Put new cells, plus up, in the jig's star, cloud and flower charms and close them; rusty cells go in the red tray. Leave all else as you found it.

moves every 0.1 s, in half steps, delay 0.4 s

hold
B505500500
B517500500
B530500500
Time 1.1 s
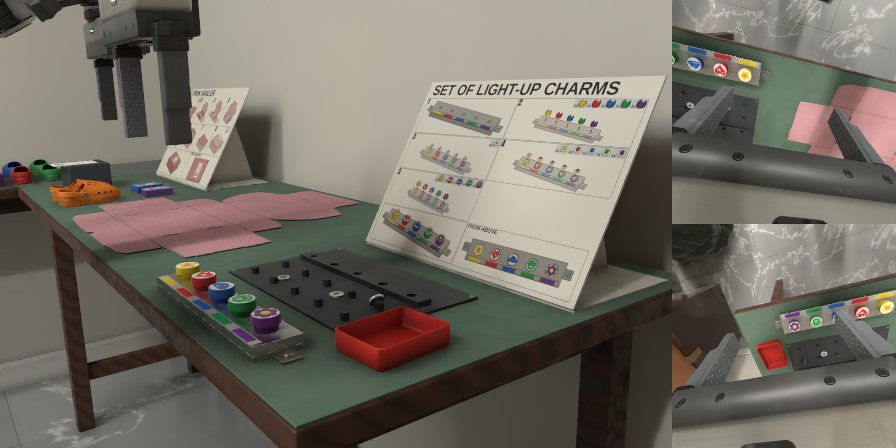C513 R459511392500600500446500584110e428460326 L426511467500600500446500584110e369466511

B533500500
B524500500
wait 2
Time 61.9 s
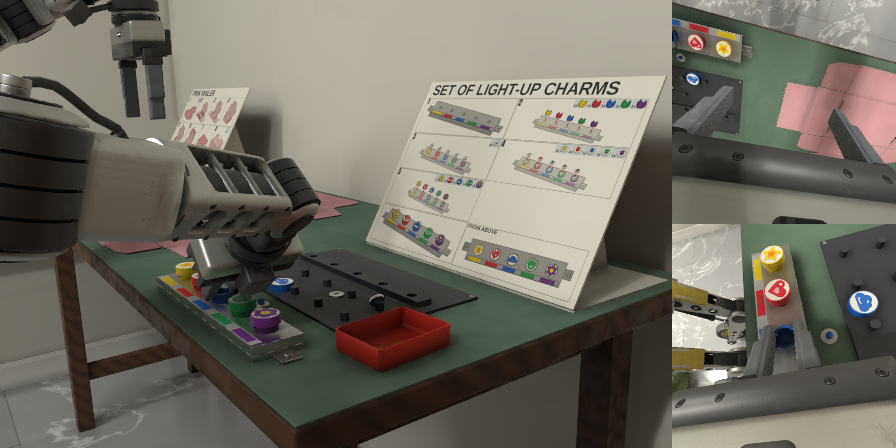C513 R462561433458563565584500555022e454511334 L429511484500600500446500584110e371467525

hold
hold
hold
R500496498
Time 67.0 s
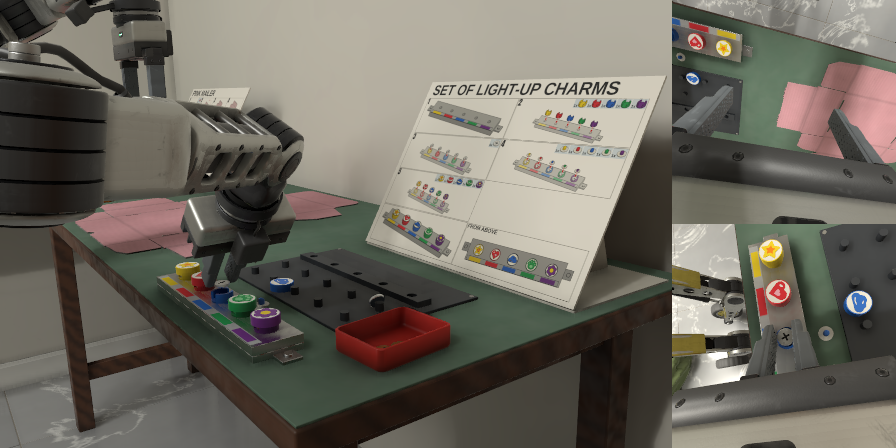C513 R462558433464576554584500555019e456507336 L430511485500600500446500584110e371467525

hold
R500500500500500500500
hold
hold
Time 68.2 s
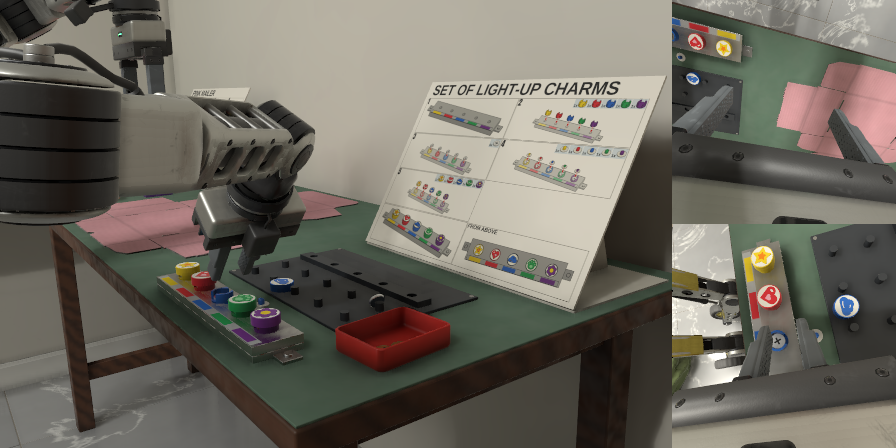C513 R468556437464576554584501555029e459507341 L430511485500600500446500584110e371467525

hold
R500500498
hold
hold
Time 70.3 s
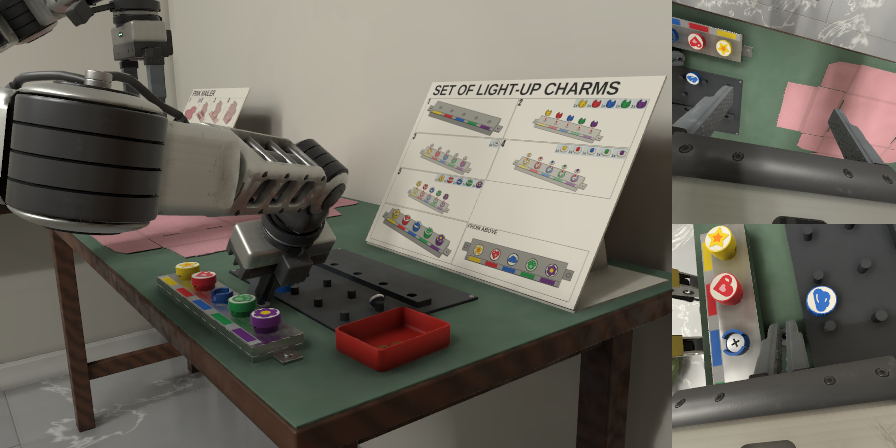C513 R473565439465576554584500555007e461510346 L430511485500600500446500584110e371467525

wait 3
R500492500
R500482500
R500472500
R498466498
R488454492
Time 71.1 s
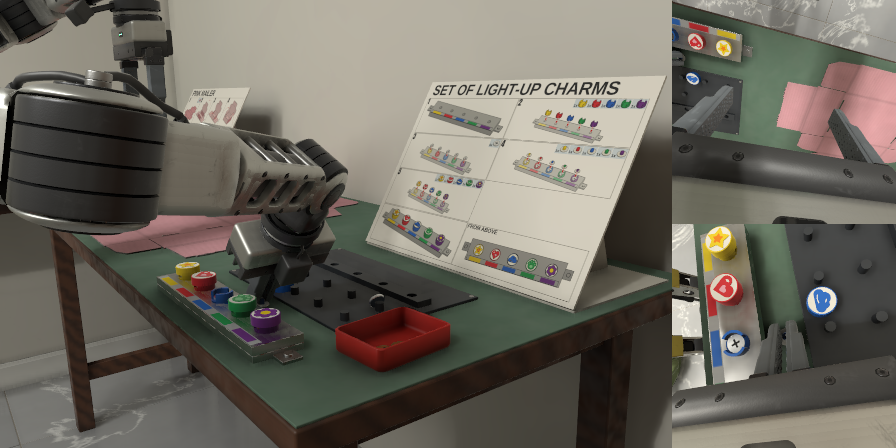C513 R473565439465576554584500555007e461510346 L430511485500600500446500584110e371467525

R475448485
R457464474
R449490468
R461514475
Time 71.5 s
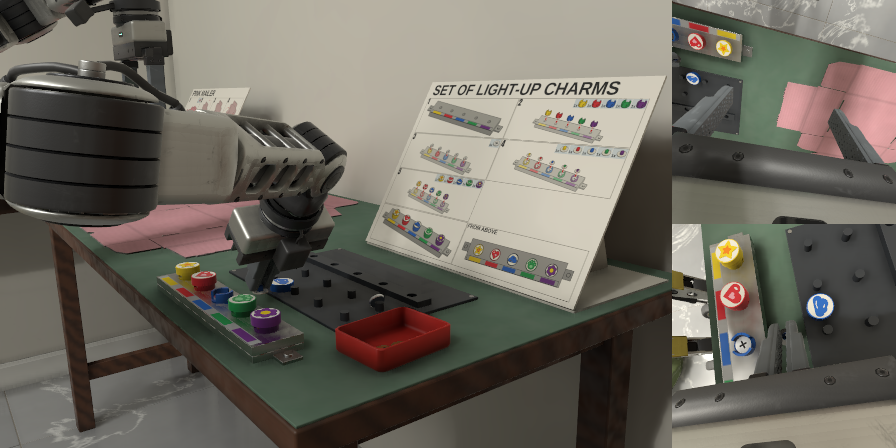C513 R472559439465576554584500555007e461508344 L430511485500600500446500584110e371467525

R480526487
R492524496
R498518500
R500516500
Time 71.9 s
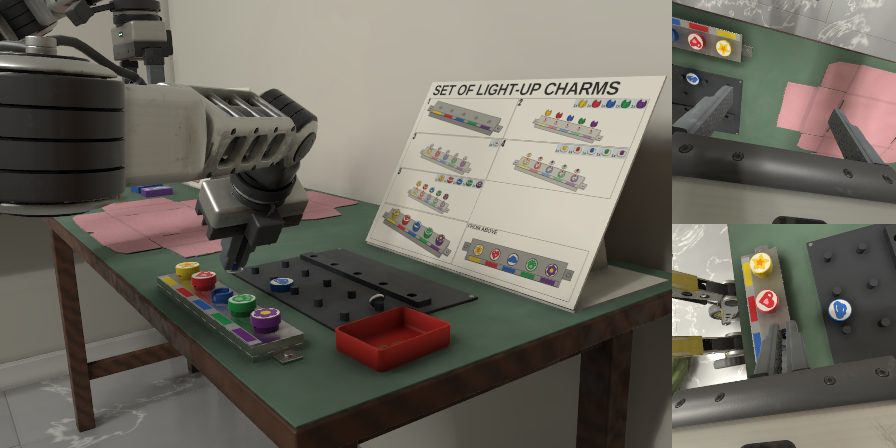C513 R463553434465576554584499554007e456506336 L429511485500600500446500584110e371467525

R500514500
R500510500
R500504502498500500520
hold
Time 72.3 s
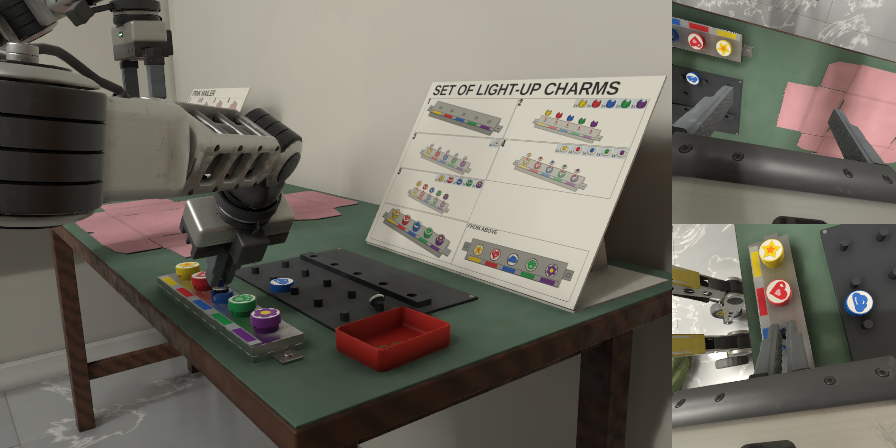C513 R462558433465576554584500555007e456507336 L429511485500600500446500584110e371467525

R500500500500500500500
hold
hold
hold
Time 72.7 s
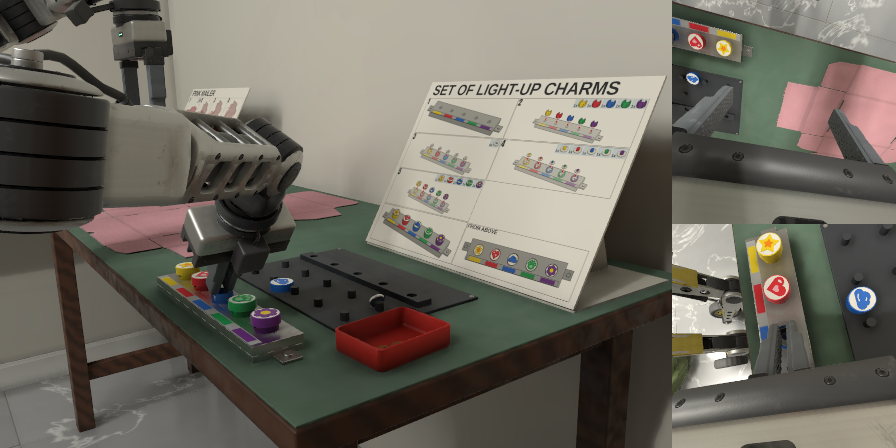C513 R462559433465577554584500555027e456507336 L430511485500600500446500584110e371467525

R502482502
R510466510
R533472539e525490539
R556492568500500500515
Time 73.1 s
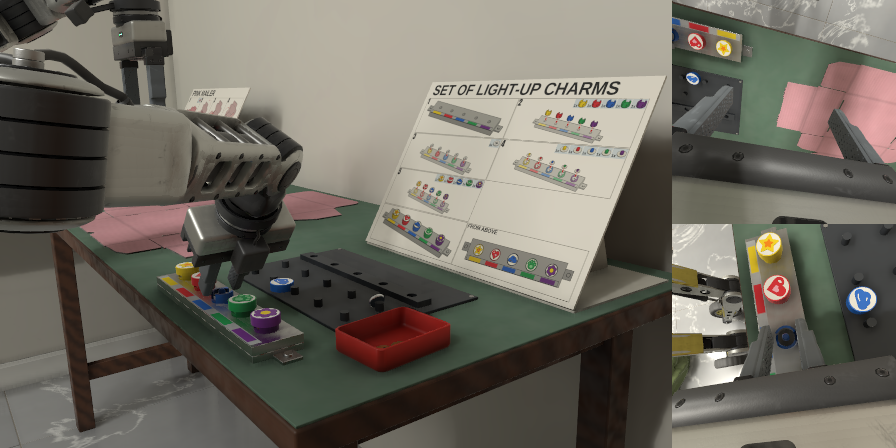C513 R462559433465577554584500555027e456507336 L430511485500600500446500584110e371467525

R561506574
R554512564
R540512547
R527508533
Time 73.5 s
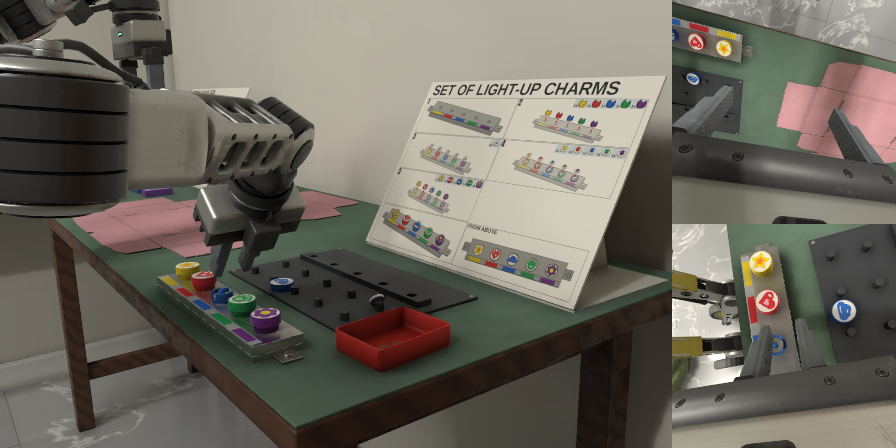C513 R468555440465577554584500555032e461506344 L429511485500600500446500584110e371467525

R513504516
hold
hold
hold
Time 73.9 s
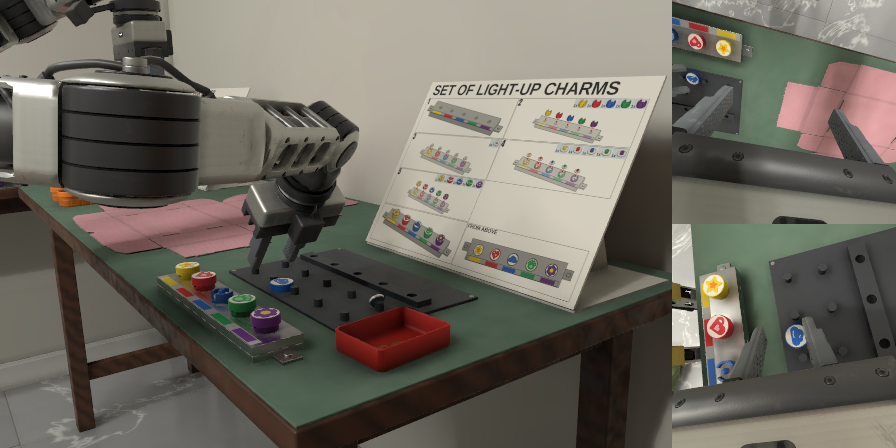C513 R477557451465577554584500555042e466508357 L430511485500600500446500584110e371467525

R502514500
R502528500
R502534500
R502530500
R500522500
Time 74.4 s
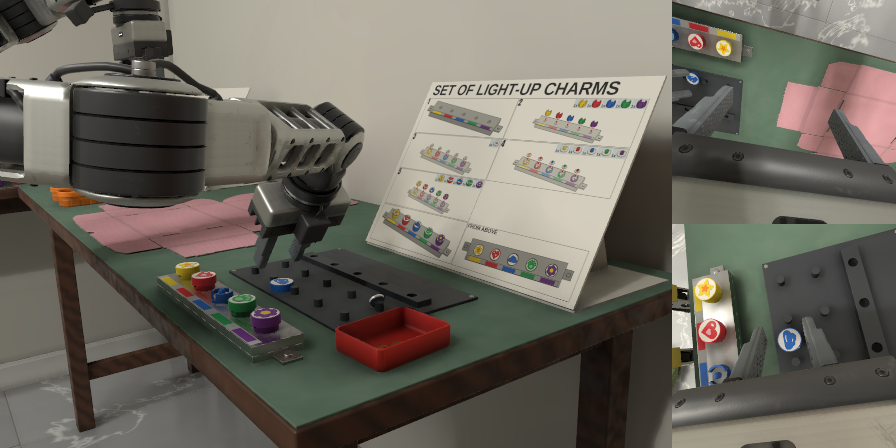C513 R478558452465577554584500555042e466509358 L429511485500600500446500584110e371467525

R500514500
hold
hold
R500500500500500500460
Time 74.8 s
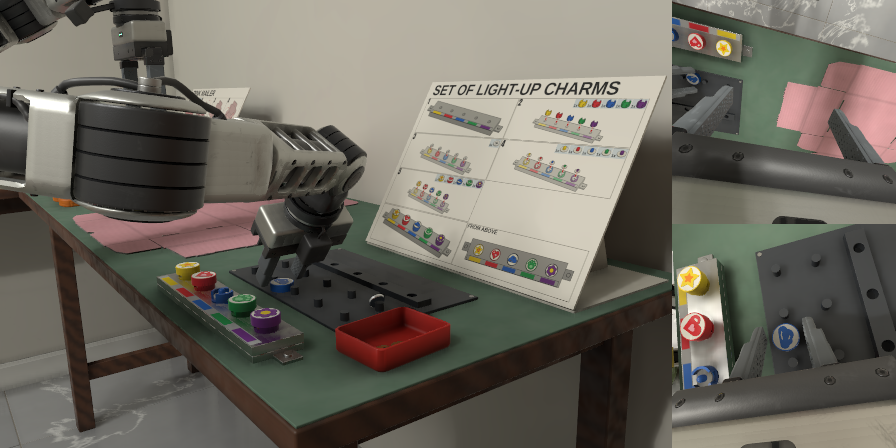C513 R478564452465577554584500555042e466512358 L430511485500600500446500584110e371467525

R500500500500500500460
R500500500500500500469
hold
hold
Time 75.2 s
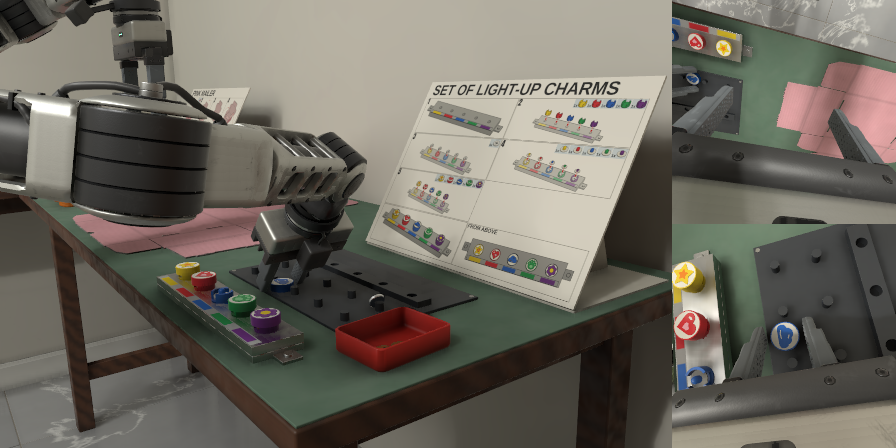C513 R478565452465577554584500555031e466512359 L430511485500600500446500584110e371467525

hold
R500492500
R500484500
R500466500
R494454496
R473450469
R448456438e477472425
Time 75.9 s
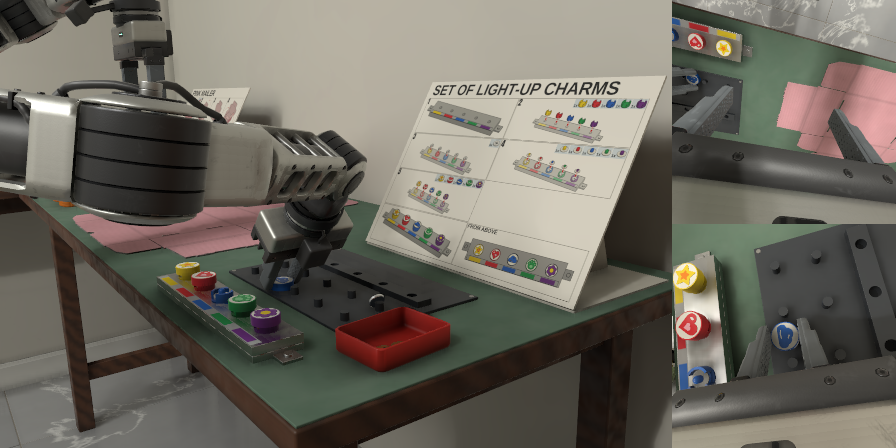C513 R478563452465577554584500555031e466511358 L430511485500600500446500584110e371467525

R435474420
R433496422
R450516442
R471526467
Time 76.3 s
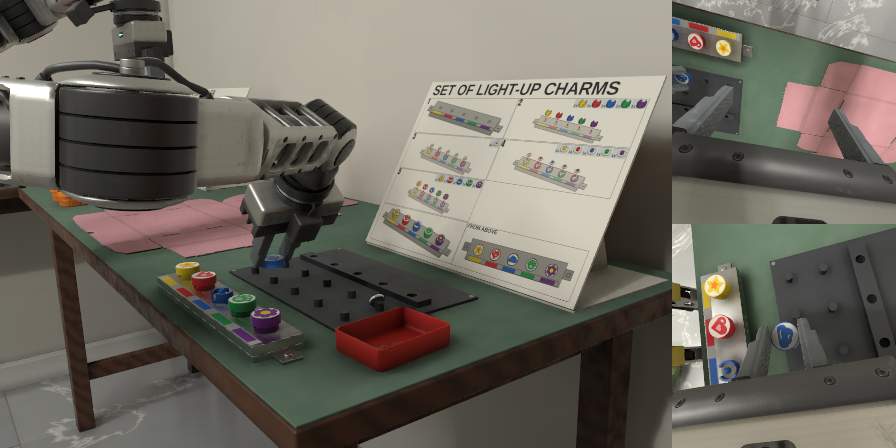C513 R473554445466577554584499554031e463507350 L430511485500600500446500584110e371467525

R488526488
R496522496
R500516500
R500512500
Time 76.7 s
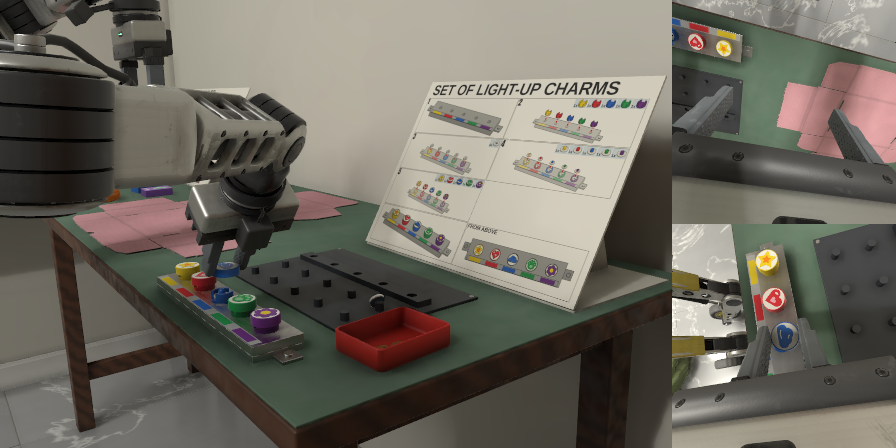C513 R462555433465577554584500554031e456506336 L429511485500600500446500584110e371467525

hold
R500502500
hold
hold
